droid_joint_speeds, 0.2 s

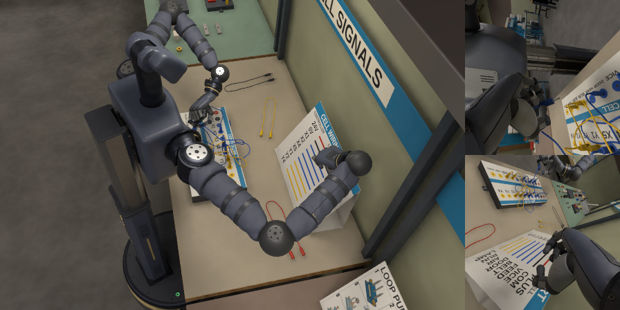R joints 81 82 -67 93 -54 87 92, 458 -399 293, 27 5 -96, -14 99 1, 13, tips 17 27 106, 17 67 107, 6 43 74, -10 40 66, -22 39 60. L joints 105 42 -123 126 -25 60 27, 239 57 198, -21 -65 -73, 98 -13 -16, 0, tips 18 -35 106, 21 -56 108, 6 -46 62, -10 -43 55, -22 -42 50. Torso joints 749. Base. Camera -223 -896 1385, 33 52 -79, 85 -52 1

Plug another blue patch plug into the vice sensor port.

[0.00, 0.00, 0.00, 0.00, 0.00, 0.00, 0.00, 0.86, 0.000, 0.000, 0.000, 0.000, 0.000, 0.000, 0.000, 0.000, 0.000, 0.000, 0.000, 0.000, 0.000, 0.000, 0.000, -0.23, -0.15, -0.13, -0.13, -0.61, 0.32, -0.57, 1.00, 0.000, 0.000, 0.000, 0.003, 0.005, -0.002, 0.000, 0.000, 0.000, 0.000, 0.000, 0.000, 0.000, 0.000, 0.000, 0.000, 0.000, 0.000, 0.00]
